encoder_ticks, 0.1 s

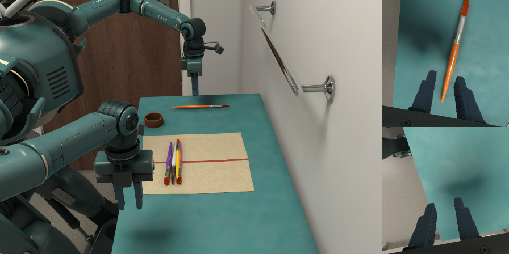R joints 112 76 -116 137 -90 82 -30, 306 -276 93, 1 1 -100, 100 0 1, 26. L joints 100 62 -109 104 -88 79 43, 447 317 68, 1 1 -100, 2 -100 -1, 27. Torso joints 335. Base. Camera 450 -951 679, -2 86 -51, 100 0 -3
3327,2917,726,3611,1027,2985,1703,26,3187,2755,807,3235,1042,2946,2533,27,335,0,0,2048

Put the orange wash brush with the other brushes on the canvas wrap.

3327,2917,726,3611,1027,2986,1703,26,3153,2725,802,3204,1028,2913,2544,27,335,0,0,2048
